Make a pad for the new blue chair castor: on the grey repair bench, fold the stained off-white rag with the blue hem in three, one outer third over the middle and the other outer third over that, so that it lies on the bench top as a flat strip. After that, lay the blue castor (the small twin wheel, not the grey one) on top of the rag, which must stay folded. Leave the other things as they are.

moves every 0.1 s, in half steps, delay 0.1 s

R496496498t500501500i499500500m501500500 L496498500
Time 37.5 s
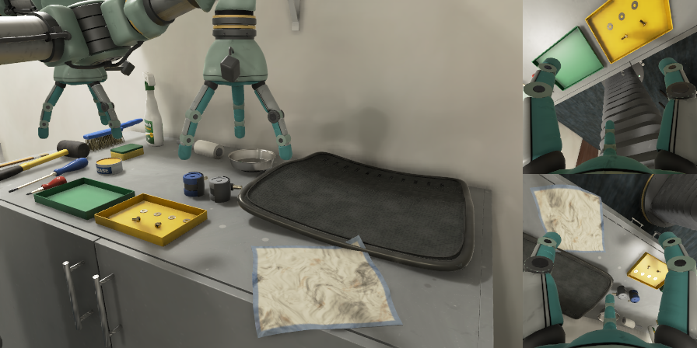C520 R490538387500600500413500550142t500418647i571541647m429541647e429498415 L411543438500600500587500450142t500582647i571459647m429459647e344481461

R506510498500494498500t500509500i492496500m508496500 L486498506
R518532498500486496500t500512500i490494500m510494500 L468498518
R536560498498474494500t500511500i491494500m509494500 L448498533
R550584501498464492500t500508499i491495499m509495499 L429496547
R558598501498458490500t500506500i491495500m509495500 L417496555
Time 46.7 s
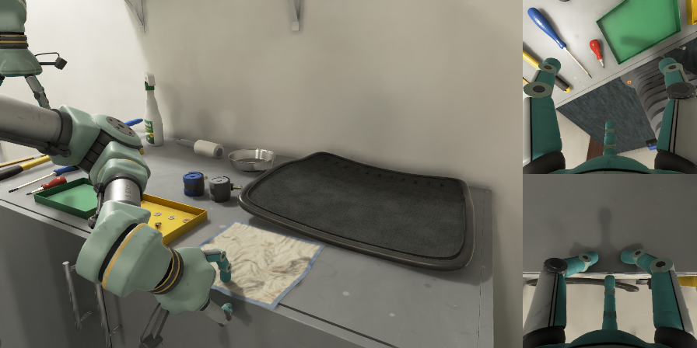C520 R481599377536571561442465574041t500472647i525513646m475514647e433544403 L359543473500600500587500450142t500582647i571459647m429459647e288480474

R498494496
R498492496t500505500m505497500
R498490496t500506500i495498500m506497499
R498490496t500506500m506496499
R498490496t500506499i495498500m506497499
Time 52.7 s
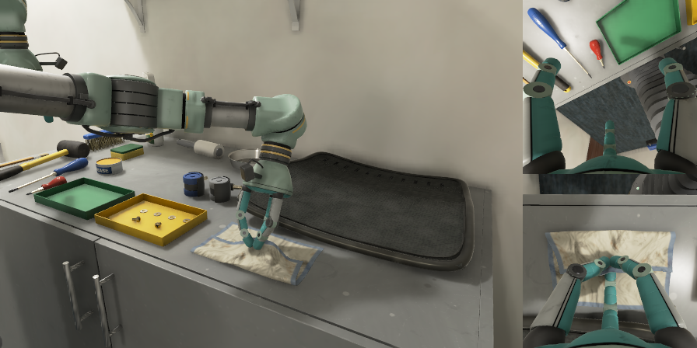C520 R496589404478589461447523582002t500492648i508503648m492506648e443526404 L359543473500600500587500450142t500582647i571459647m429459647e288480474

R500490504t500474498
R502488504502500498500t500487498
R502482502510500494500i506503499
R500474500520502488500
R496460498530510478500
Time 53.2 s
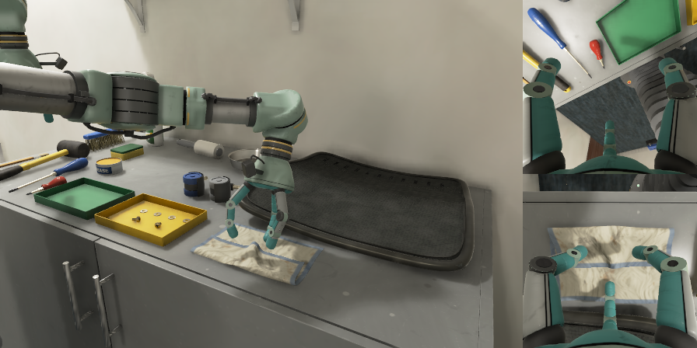C520 R498587405479591463447521582074t500455647i539523647m461523647e444524404 L359543473500600500587500450142t500582647i571459647m429459647e288480474

R494448494538522472500
R492442490538538466500
R492444486534552468500
R494460490522564476500
R498476494512572486500
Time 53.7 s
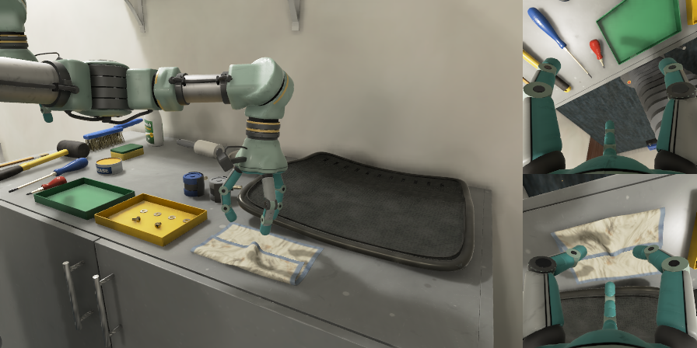C520 R497577405495599491472507596075t500454647i539523647m461523647e431520413 L358543473500600500587500450142t500582647i571459647m429459647e288480474

R500492498504576492500e498514498
R502496500502578494500e502516496
R500498500502578496500
R500496500504578496500
R500496500504578496500
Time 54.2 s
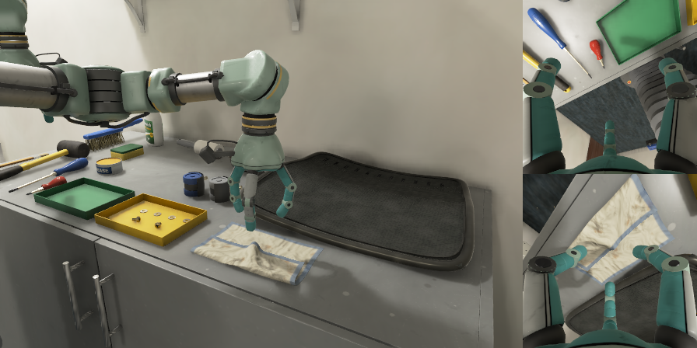C520 R497575405498600497528503596075t500454647i539523647m461523647e429523413 L359543474500600500587500450142t500582647i571459647m429459647e288480474

R500496500502576496500
R500498500502562496500
R500498500502544496500
R500498500502524498500
hold
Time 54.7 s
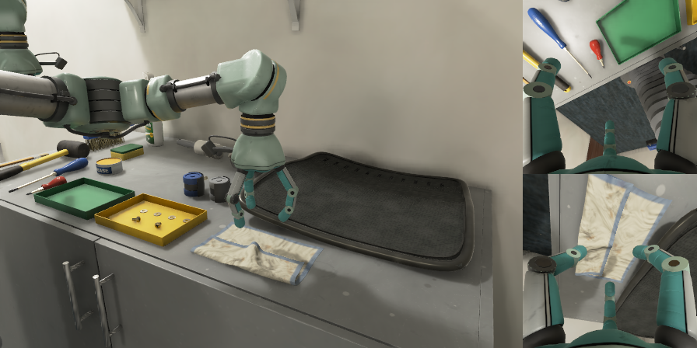C520 R498575406500600499567501574075t500454647i539523647m461523647e428527412 L359543473500600500587500450142t500582647i571459647m429459647e288480474

hold
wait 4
R502498498
hold
hold
hold
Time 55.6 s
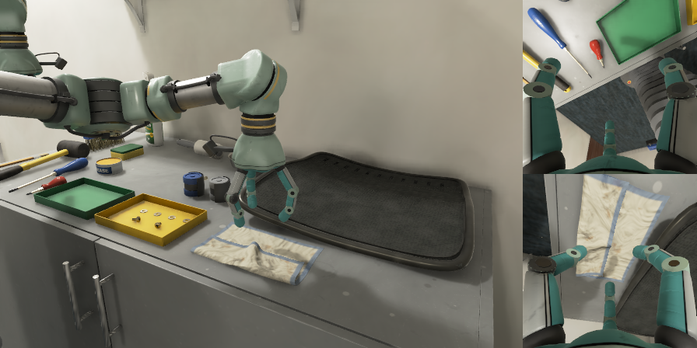C520 R498575406500600500570500571075t500454647i539523647m461523647e429528412 L359543474500600500587500450142t500582647i571459647m429459647e288480474

R502514508500490500500
R508532518500478500500
R514556532500464500500
R516568538500458500500
R512558530502466500500
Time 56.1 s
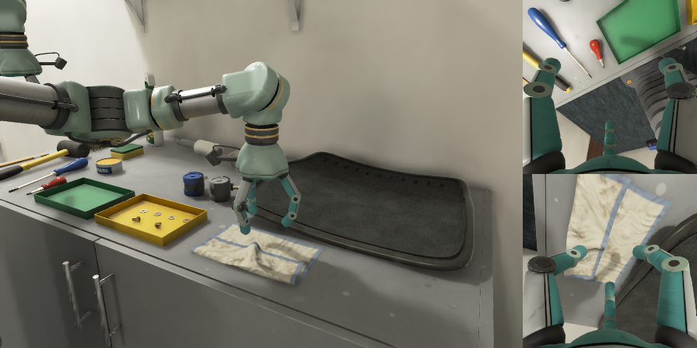C520 R500582410500600499560500580075t500454647i539523647m461523647e430531411 L359543474500600500587500450142t500582647i571459647m429459647e288480474

R506542516
R502526502
R500520498
R498518498
R498518498
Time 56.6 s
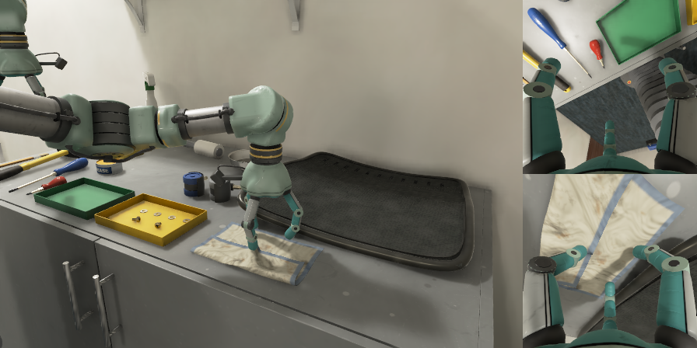C520 R501590413500600500550500587075t500454647i539523647m461523647e431537407 L359543473500600500587500450142t500582647i571459647m429459647e288480474

R498516498
R498510494500498500500
R492504484500488500500
R486504470500476500500
R480504462500456500500
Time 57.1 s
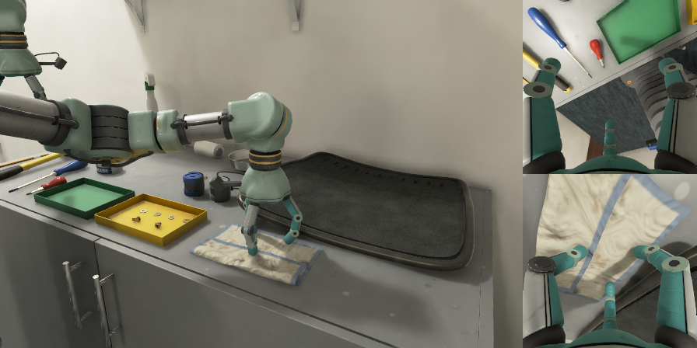C520 R501593412500600500547500588075t500455647i539523646m461523646e431539407 L358543474500600500587500450142t500582647i571459647m429459647e288480474

R476504460500440500500
R474504464500426500500i500499500
R472504470500420500500m500499500
R474504472500416500500t500499500
R474504474500416500500t500498500
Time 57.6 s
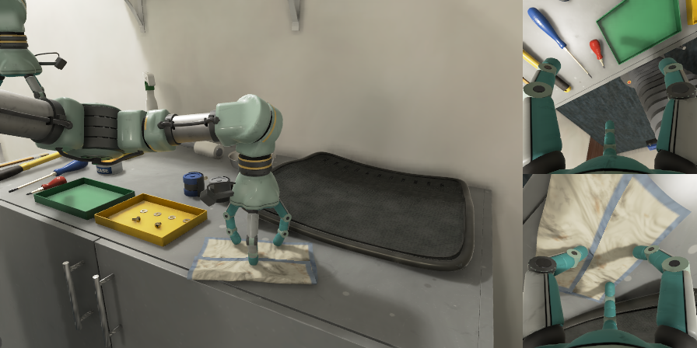C520 R496593406500600500502500600074t500456647i539523646m460523646e426538409 L358543474500600500587500450142t500582647i571459647m429459647e288480474

R476504474500416500500
R478504474500414500500i501499501
R480504476498414500500
R480504476498414500500m501500501
R482504476500414500500i502499501
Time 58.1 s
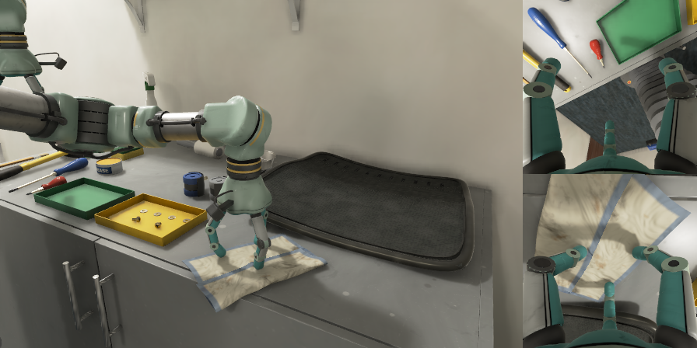C520 R491593401500600500443500582074t500454646i538523646m460522646e422536412 L358543474500600500587500450142t500582647i571459647m429459647e288480474

R482504476500414500500i503499501m501501501e494486508
R486504474500416500500m501501500e496482508
R488504474498416500500i504500501
R490504472498414500500
R492504472498414500500
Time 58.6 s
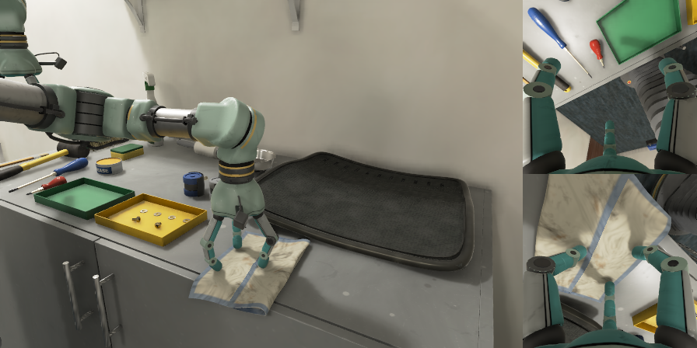C520 R489593397500600500406500534074t500454647i538522647m461522647e421532414 L358543474500600500587500450142t500582647i571459647m429459647e288480474

R494504472500414500500m500501500
R494504472500414500500
R496504474500414500500i503500501
R496504476500414500500m500502500
R496504476500416500500
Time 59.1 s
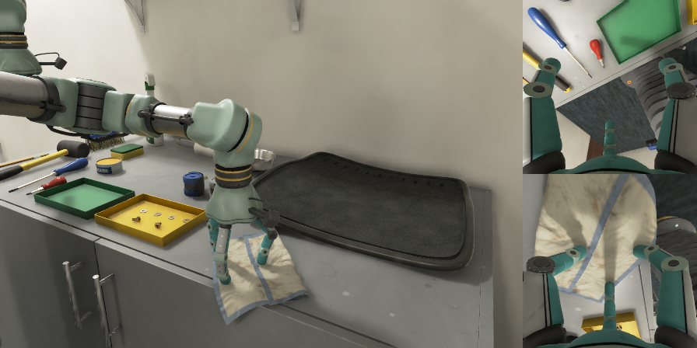C520 R488593392500600500404500472076t500454647i540523647m461522646e422528415 L358543474500600500587500450142t500582647i571459647m429459647e288480474

R496504478500416500500t500501500i502499500
R496504478500414500500
R496504476500418500500i501499499
R494504478500432500500
R494502482500452500500
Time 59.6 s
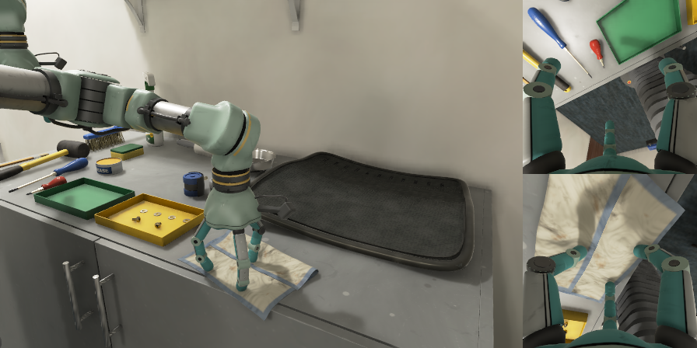C520 R487593387500600500438500422076t500454646i541523647m461523646e424525415 L358543474500600500587500450142t500582647i571459647m429459647e288480474

R496494488500472500500
R498484492i500498500m499502501
R498468494i498500500
R498454498m500499500
R498450498
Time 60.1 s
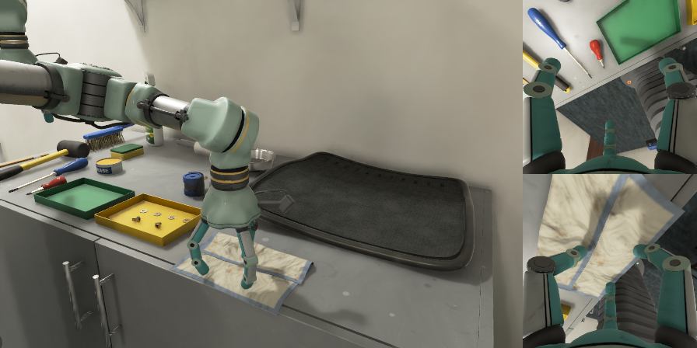C520 R487590386500600500451500413076t500455646i541522646m460525647e424522415 L359543474500600500587500450142t500582647i571459647m429459647e288480474

R498458498
R498472498
hold
hold
hold
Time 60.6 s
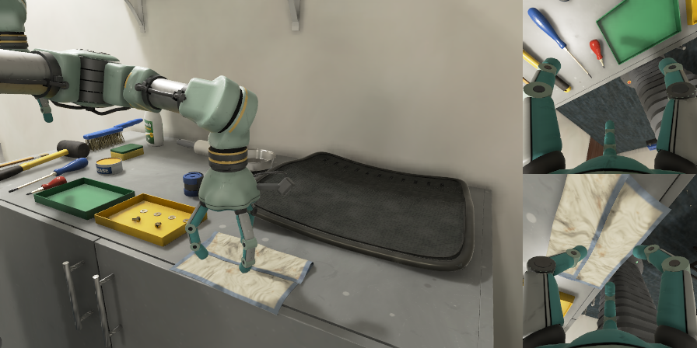C520 R486583386500600500451500413075t500455646i540523646m460523647e424516417 L359543474500600500587500450142t500582647i571459647m429459647e288480474

R496496492504522500500t500504500i496498500m504498500
R494494488510546502500t500512500i490494500m510494500
R492494482514568502500t500512500i490494500m510494500
R490494480516578502500t500507500i493496500m507496500
R490494478516582500500t500504499i495497499m505496499
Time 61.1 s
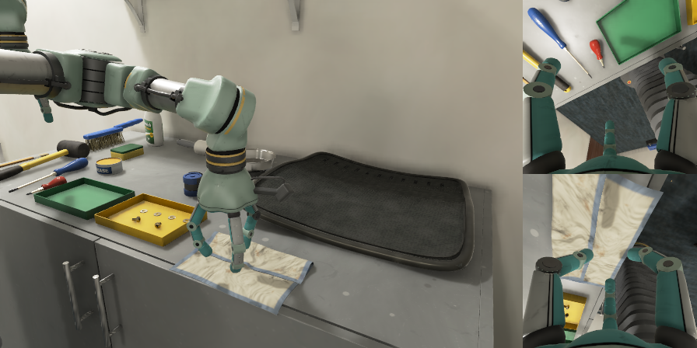C520 R486583385500600505434503425058t500464647i533519647m468519647e425516416 L359543474500600500587500450142t500582647i571459647m429459647e288480474

R488494478518584500500t500503500i497499500m503498500
R488494480518584500500i497499499m503498499
R488496480518584502500t500505499i494496498m507496498e500512498
R488498480518582504500t500501500i499499500m502499500
R488500480520582504500t500504499i496497499m505497499
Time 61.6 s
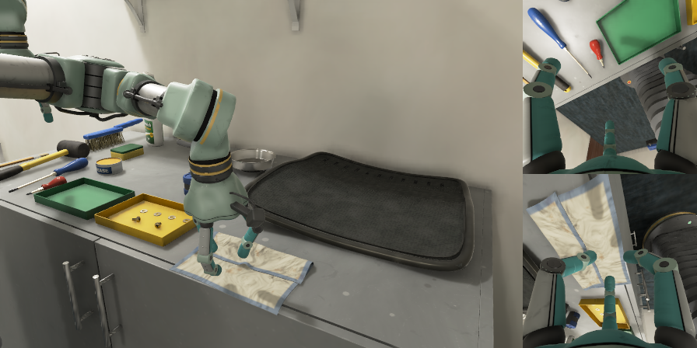C520 R484582381507598517402509485042t500470646i525515645m475514645e426519415 L359543474500600500587500450142t500582647i571459647m429459647e288480474

R488504478524580508500t500498501i502501502m497502502
R488508476528580512500m498502501
R488512476532578514500m497502501
R486514476534578514500i501501500
R486516478534578514500
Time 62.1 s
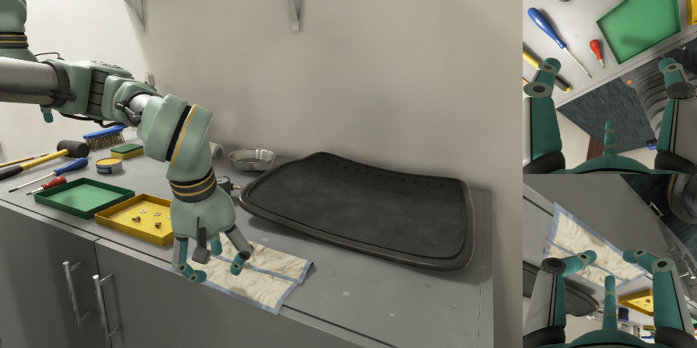C520 R481584377513595530410499545045t500469647i527515647m474515647e430521413 L359543474500600500587500450142t500582647i571459647m429459647e288480474

R488520478534576514500
R490528482534566510500
R490536484536552504500e520534478
R494550492538532494500
R500556498540514486500
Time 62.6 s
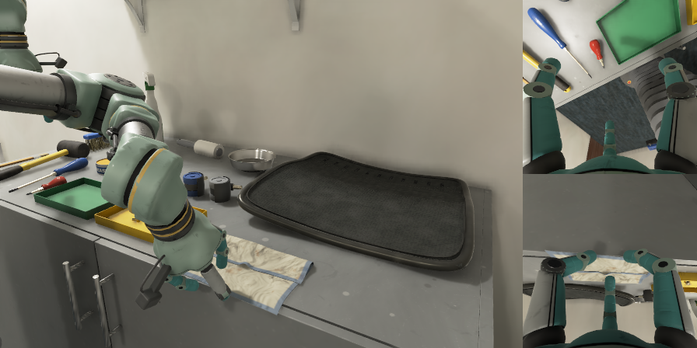C520 R479590374525586544443476578046t500469647i527516647m473516647e435526409 L359543474500600500587500450142t500582647i571459647m429459647e288480474

R504548506534504482500
R508530512526500484500
R508516512516500488500
R506510510510500494500
R502508506506500496500
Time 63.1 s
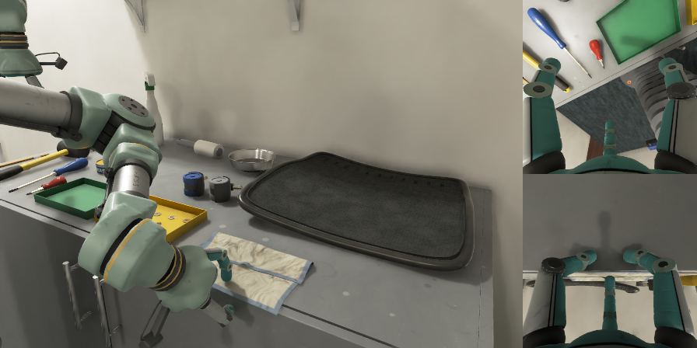C520 R481598376535572560443466574046t500469647i527516647m473516647e439535403 L359543473500600500587500450142t500582647i571459647m429459647e288480474

hold
R498502500
hold
hold
hold
R498496498t500505500i496499501m505497500
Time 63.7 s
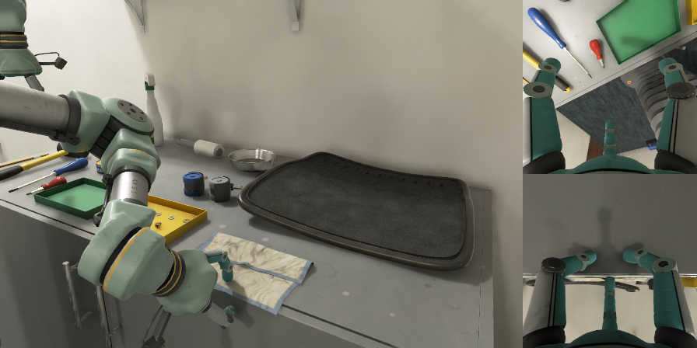C520 R482599377535570562442465574047t500469647i527515646m472516647e439537403 L359543473500600500587500450142t500582647i571459647m429459647e288480474

R498494496i496499500
R498492496t500505500i495498500
R498492496t500506499i494498499m506497499
R498492496t500506500i495498500m506497499
R498490496t500506500i495498500m506497499
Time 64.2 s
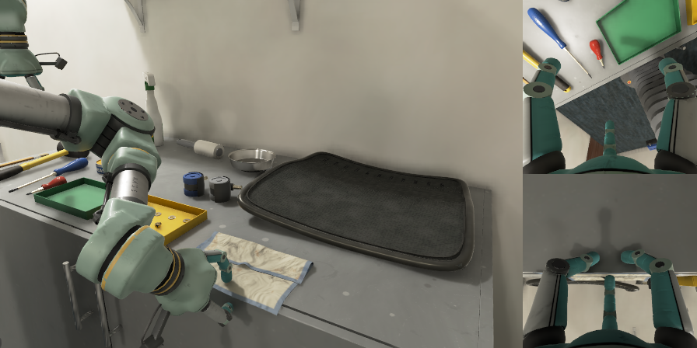C520 R481599376535570561442465574040t500474647i524513647m474515647e439536403 L359543473500600500587500450142t500582647i571459647m429459647e288480474

R498490496t500506500i495498500m506497500
R498490496t500507499i495498499m505497499
R498492496t500507499i495498500m505497500
R498492496t500507500i495498500m505497500
R498490496t500506499i496498500m505497500
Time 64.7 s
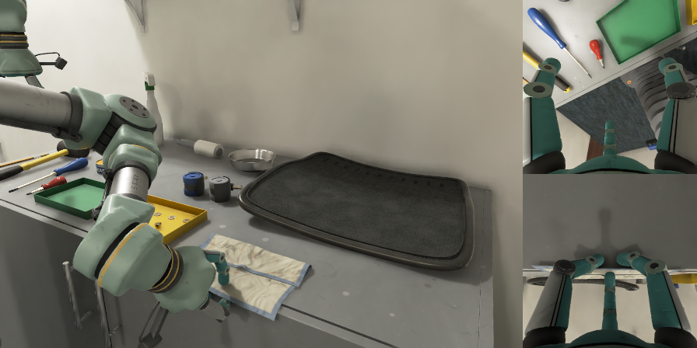C520 R481597376535571561442465574024t500482647i518510647m482511647e440535403 L359543473500600500587500450142t500582647i571459647m429459647e288480474

R498490496t500507499i495497499m505497499
R498490496t500508499i495497500m505497500
R498490496i495498500m505497500
R498490498t500507499i496498500m504497500
R498490498t500507499i495497500m505497500
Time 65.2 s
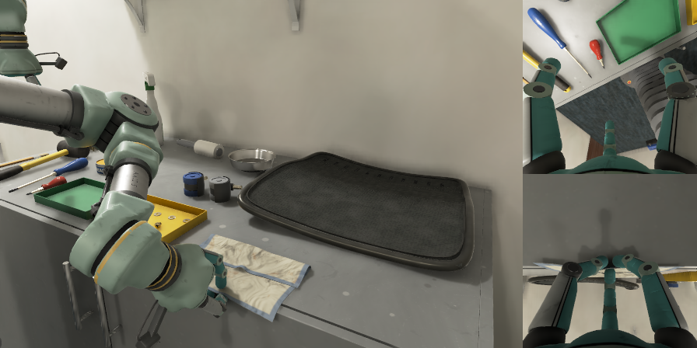C520 R481596375535571561442465574011t500488648i512507647m488507647e441534402 L359543473500600500587500450142t500582647i571459647m429459647e288480474

R498492498t500507499i495497500m505497500
Rt500507499i495497500m505497500
Rt500508499i494497500m506496499
Rt500509498i493497499m503498498
Rt500506497i492496498
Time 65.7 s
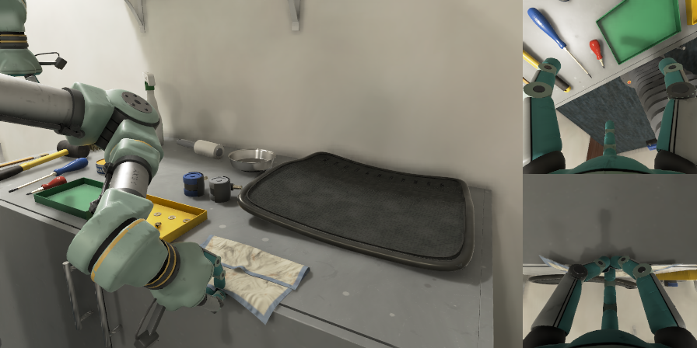C520 R480595375535571561442465574003t500492649i508504648m491506649e441533402 L359543473500600500587500450142t500582647i571459647m429459647e288480474

Rt500509495i492496495m509494495
Rt500512494i488494493m514491493
Rt500515493i485493490m518489491
hold
Rt500515492m517489490
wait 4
R502492506490498508500
R502488508476498516500
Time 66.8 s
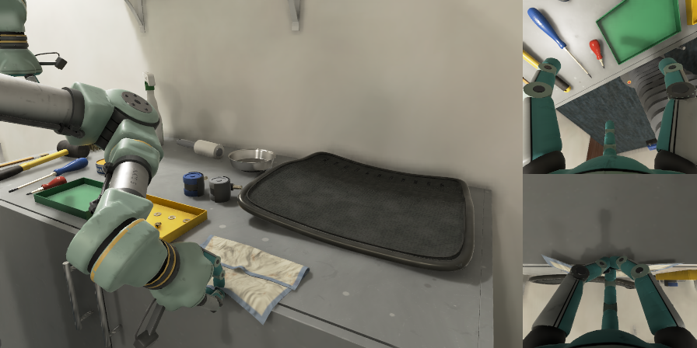C520 R480595375535571561443465574000t500494649i507502648m491506649e441533402 L359543473500600500587500450142t500582647i571459647m429459647e288480474

R506480512460498524500
R508476516450500527500
R510472518444500529500
R510470520444500531500
R512472518442500531500
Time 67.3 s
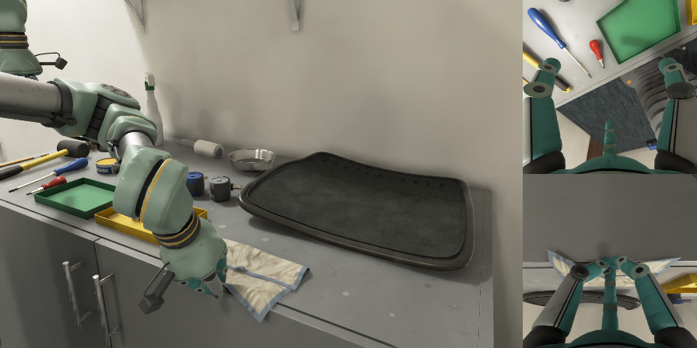C520 R481593376522588542446475581000t500494649i507502648m491506649e430530410 L359543473500600500587500450142t500582647i571459647m429459647e288480474

R510474514440500531500t500511494i488494493m513491492
R512478514440500531500t500509496i491496495m510492495
R512482514440500533500
R514486518440500533500
R514488520440500533500m511492494
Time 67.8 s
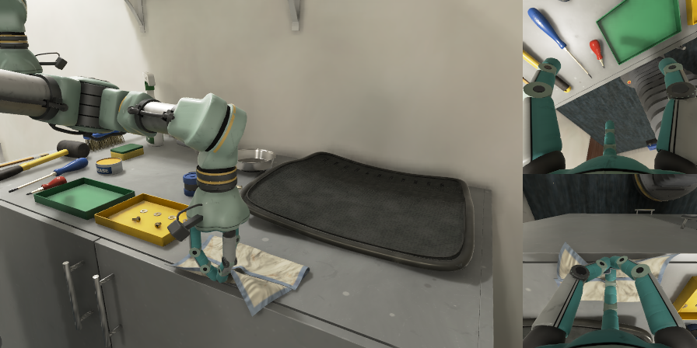C520 R482588379496600496449502586000t500494649i507503648m491507649e423527415 L359543474500600500587500450142t500582647i571459647m429459647e288480474

R518488528442500531500
R522490534446500529500
R525492542456500523500
R529498546468500518500
R529500550476500514500
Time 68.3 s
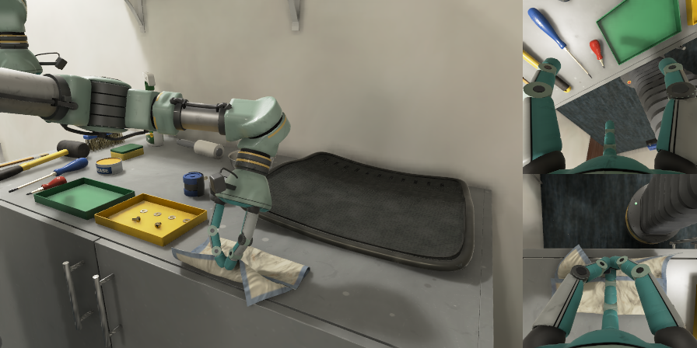C520 R486586385474586456446525580000t500494649i507503648m491507649e431527411 L359543474500600500587500450142t500582647i571459647m429459647e288480474

R531504550
R531508554502500498500
R527512550516500490500t500510495i490495494m512491493
R520510538522500488500t500509495i491496495m511492494
R512506524520500490500
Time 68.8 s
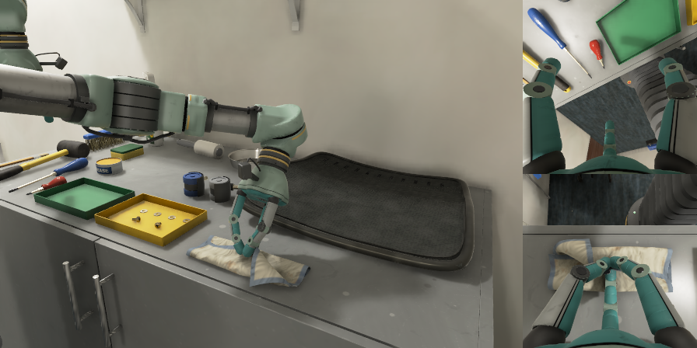C520 R493587395470580448445530578000t500494649i507503648m491507649e444526403 L359543473500600500587500450142t500582647i571459647m429459647e288480474

hold
hold
hold
hold
hold
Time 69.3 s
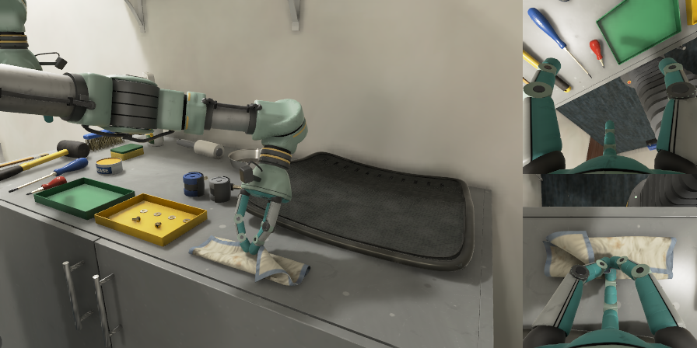C520 R495589400475587457447525581000t500494649i507503648m491507649e444526404 L359543473500600500587500450142t500582647i571459647m429459647e288480474

R498494500t500509496
R498492502t500498499i500501498m502497497
R500492502t500473502i522514502m480510501
R500492502t500457500i539524500m462520498
R502490502t500457498i540524499m461522498
R502488502502500498500t500470496
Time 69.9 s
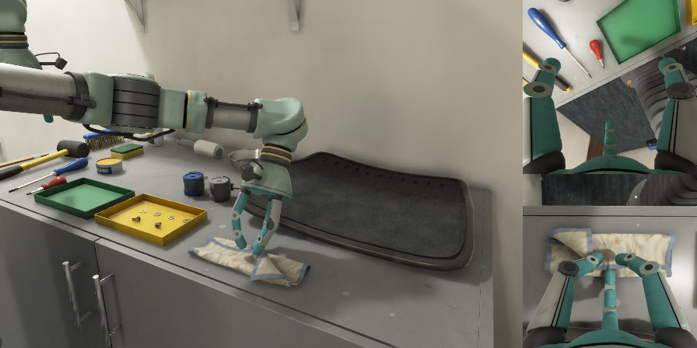C520 R495588401475587457446525581039t500472650i523513650m477514650e444525403 L359543473500600500587500450142t500582647i571459647m429459647e288480474

R500484502512500492500m479512497
R500478502524498486500t500494499m482510498e460478536
R498464500536494480500m485509498
R494450494544490477500m495503500
R496442480548480477500m503498501
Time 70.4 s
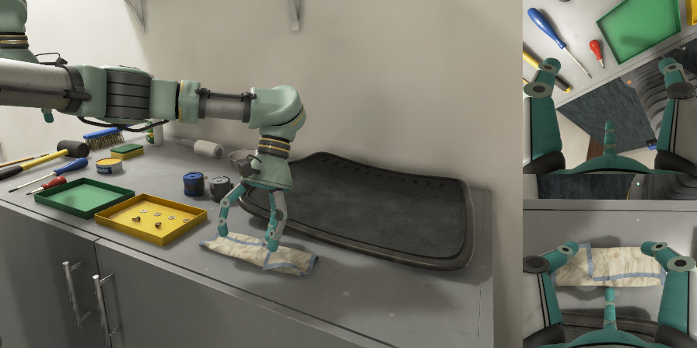C520 R496585402481593467447518583103t500442647i550529647m446531646e438521408 L359543474500600500587500450142t500582647i571459647m429459647e288480474

R506442462546464481500m506497501
R525452444538448486500m505497501
R543466429528434490500
R551480429518434494500
R543490441510446496500
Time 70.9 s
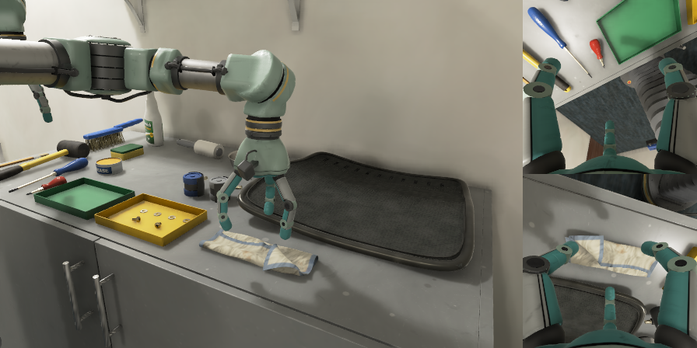C520 R499575397497600494430502571100t500442647i550529647m449530646e433509413 L358543473500600500587500450142t500582647i571459647m429459647e288480474

R526494462504466498500
R510496480502482498500
R502494492
R498494498500498500500
hold
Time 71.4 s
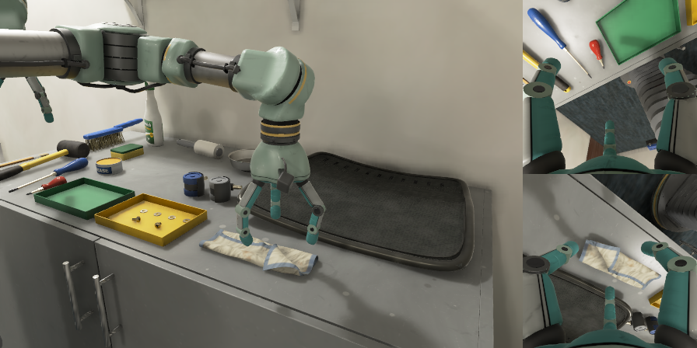C520 R506574388500600501412500547100t500442647i550529647m450529647e440505409 L359543473500600500587500450142t500582647i571459647m429459647e288480474

hold
R504504500508490492500
R508510500516478482500
R510516502526468472500
R514518502530460466500
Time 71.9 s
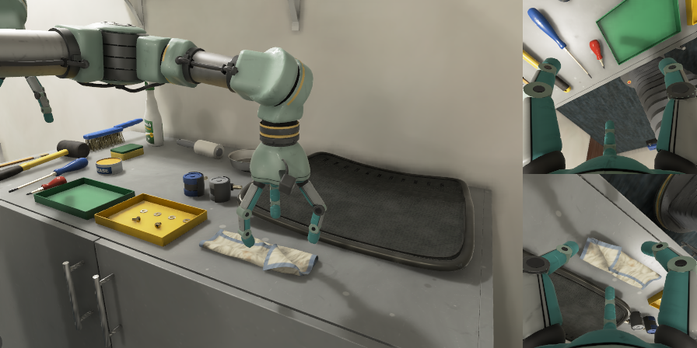C520 R507574388503600504409501542100t500442647i550529647m450529647e440505410 L359543473500600500587500450142t500582647i571459647m429459647e288480474

R516520502532458462500
R516522502532456462500
R512532504532458468500
R508542510528462474500
R508540516520474484500
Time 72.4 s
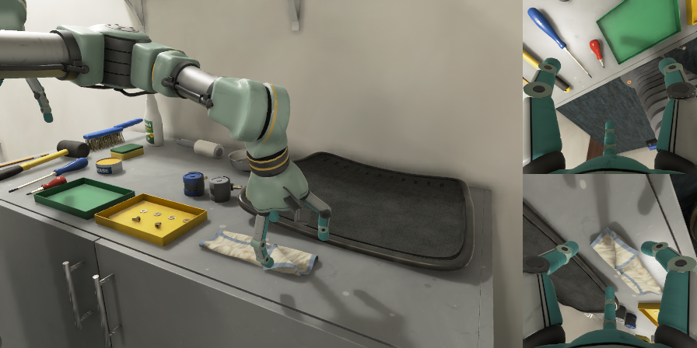C520 R511579390522592532403518515100t500442647i550529647m450529647e441507409 L359543473500600500587500450142t500582647i571459647m429459647e288480474

R510532520512486490500
R510516520
R508506518
R508498516
R506492514
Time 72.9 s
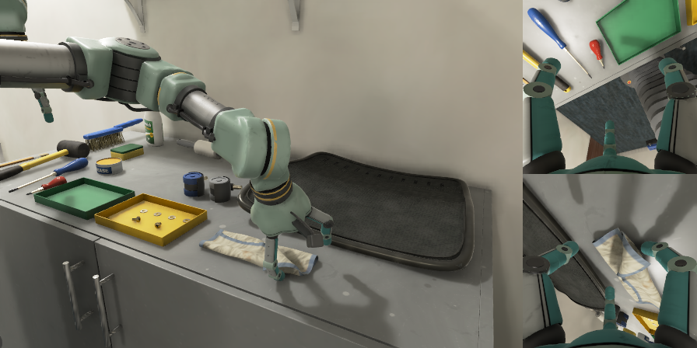C520 R513586394525587543403525506100t500442647i550529647m450529647e444512407 L359543473500600500587500450142t500582647i571459647m429459647e288480474

R504486510
R502480508
R502476508
R502474512500502500500
R506476514500506500500
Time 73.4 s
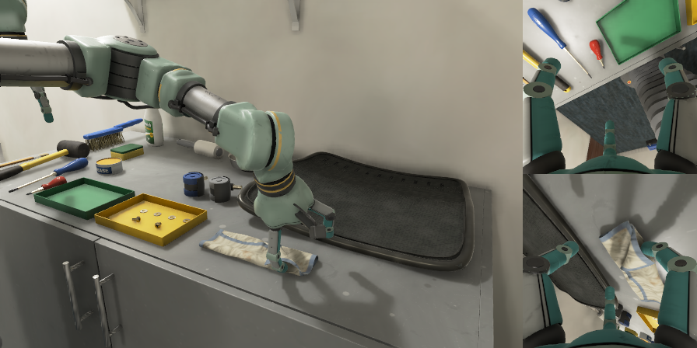C520 R514583397525587543403525506100t500442647i550529647m450529647e443511407 L359543473500600500587500450142t500582647i571459647m429459647e288480474

R510480516500512500500
R510484512502514500500e492494506
R510488508502512500500
hold
R502494500500504500500
